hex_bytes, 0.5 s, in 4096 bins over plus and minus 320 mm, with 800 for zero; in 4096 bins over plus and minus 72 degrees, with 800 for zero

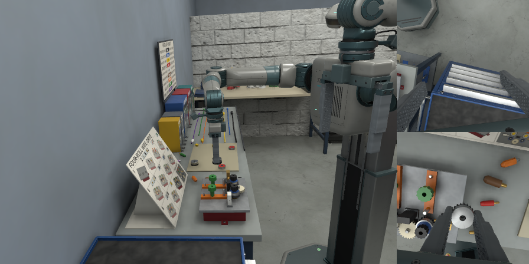R 49 514 1135, 1 100 0, 6 0 100, 36. L 315 235 602, 0 100 0, 31 0 -95, 128. Base. Camera 684, -2 33 94, 100 5 0

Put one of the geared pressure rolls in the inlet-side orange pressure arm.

79B4FA7E77FF7F97A9CCB801802800800800800000800800800
